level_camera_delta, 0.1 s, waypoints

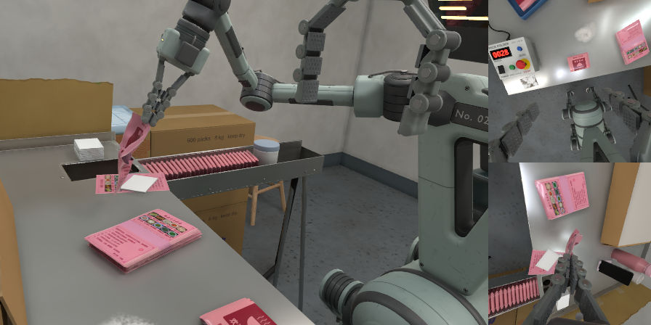R -163 186 737, -40 90 -16, -84 -43 -33, 2. L 110 76 366, 0 100 0, -56 0 83, 116. Camera 1121, 3 34 94, 100 -9 0

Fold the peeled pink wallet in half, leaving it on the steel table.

R472500486505502486499 L500500500
